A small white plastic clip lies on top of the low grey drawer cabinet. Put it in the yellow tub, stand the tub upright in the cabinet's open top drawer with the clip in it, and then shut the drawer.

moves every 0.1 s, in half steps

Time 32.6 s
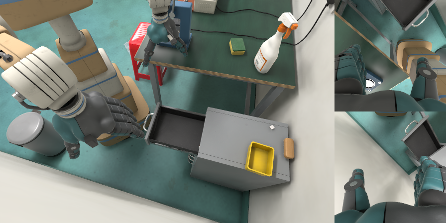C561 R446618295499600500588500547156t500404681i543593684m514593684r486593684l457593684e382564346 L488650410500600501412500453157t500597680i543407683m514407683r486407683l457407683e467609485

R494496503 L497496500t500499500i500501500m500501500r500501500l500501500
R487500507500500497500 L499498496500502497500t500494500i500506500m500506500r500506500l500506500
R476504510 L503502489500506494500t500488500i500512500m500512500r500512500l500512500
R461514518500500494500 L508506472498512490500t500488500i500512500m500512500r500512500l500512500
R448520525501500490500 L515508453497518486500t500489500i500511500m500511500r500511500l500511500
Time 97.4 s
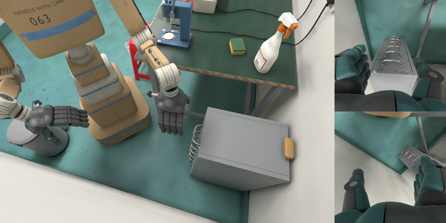C561 R373685330547588499578459548156t500404681i543593684m514593684r486593684l457593684e298655394 L501688346511599488529509595136t500583680i543421684m514421684r486421684l457421684e463644428

Ll500499500
Ll500499500
Ll500499500
Ll500499500
Ll500499500
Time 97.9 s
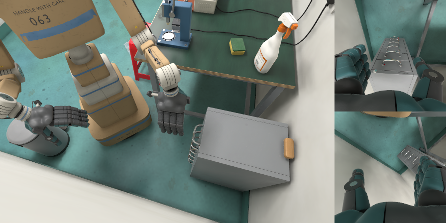C561 R373685330547588499578459548156t500404681i543593684m514593684r486593684l457593684e298655394 L501688346511599488529509595136t500583680i543421684m514421684r486421684l457421684e463644428

Ll500499500
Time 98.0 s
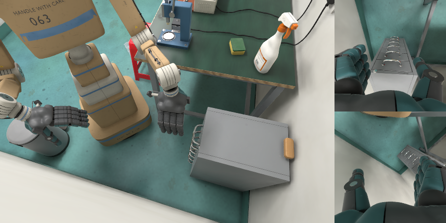C561 R373685330547588499578459548156t500404681i543593684m514593684r486593684l457593684e298655394 L501688346511599488529509595136t500583680i543421684m514421684r486421684l457421684e463644428

Ll500499500
Ll500499500
Ll500499500
Ll500499500
Ll500499500
Ll500499500
Ll500499500
Ll500499500
Ll500499500
Ll500499500
Ll500499500
Ll500499500
Ll500499500
Ll500499500
Ll500499500
Ll500499500
Ll500499500
Ll500499500
Ll500499500
Ll500499500
Ll500499500
Ll500499500
Ll500499500
Ll500499500
Ll500499500
Ll500499500
Ll500499500
Ll500499500
Ll500499500
Ll500499500
Ll500499500
Ll500499500
Ll500499500
Ll500499500
Ll500499500
Ll500499500
Ll500499500
Ll500499500
Ll500499500
Ll500499500
Ll500499500
Ll500499500
Ll500499500
Ll500499500
Ll500499500
Ll500499500
Ll500499500
Ll500499500
Ll500499500
Ll500499500
Ll500499500
Ll500499500
Ll500499500
Ll500499500
Ll500499500
Ll500499500
Ll500499500
Ll500499500
Ll500499500
Ll500499500
Ll500499500
Ll500499500
Ll500499500
Ll500499500
Ll500499500
Ll500499500
Ll500499500
Ll500499500
Ll500499500
Ll500499500
Ll500499500
Ll500499500
Ll500499500
Ll500499500
Ll500499500
Ll500499500
Ll500499500
Ll500499500
Ll500499500
Ll500499500
Ll500499500
Ll500499500
Ll500499500
Ll500499500
Ll500499500
Ll500499500
Ll500499500
Ll500499500
Ll500499500
Ll500499500
Ll500499500
Ll500499500
Ll500499500
Ll500499500
Ll500499500
Ll500499500
Ll500499500
Ll500499500
Ll500499500
Ll500499500
Ll500499500
Ll500499500
Ll500499500
Ll500499500
Ll500499500
Ll500499500
Ll500499500
Ll500499500
Ll500499500
Ll500499500
Ll500499500
Ll500499500
Ll500499500
Ll500499500
Ll500499500
Ll500499500
Ll500499500
Ll500499500
Ll500499500
Ll500499500
Ll500499500
Ll500499500
Ll500499500
Ll500499500
Ll500499500
Ll500499500
Ll500499500
Ll500499500
Ll500499500
Ll500499500
Ll500499500
Ll500499500
Ll500499500
Ll500499500
Ll500499500
Ll500499500
Ll500499500
Ll500499500
Ll500499500
Ll500499500
Ll500499500
Ll500499500
Ll500499500
Ll500499500
done
